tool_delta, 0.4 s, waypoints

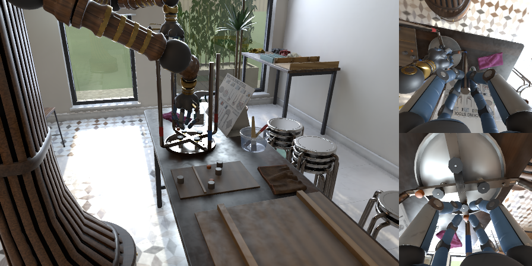R -72 578 1425, -10 98 15, -95 -14 29, 32, tips 0 -26 179, 26 0 179, 0 25 179, -25 0 179. L -138 262 1531, 0 100 0, -94 0 34, 14, tips 0 16 179, 17 0 179, 0 -17 180, -17 0 179. Base. Camera 685, 0 40 92, 100 -1 0

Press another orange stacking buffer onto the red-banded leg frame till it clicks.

R586456490514507545499t500500500i500500500m500500500r500500500 L500500500500500500486t499488493i487499493m499518490r516500491 B500500500
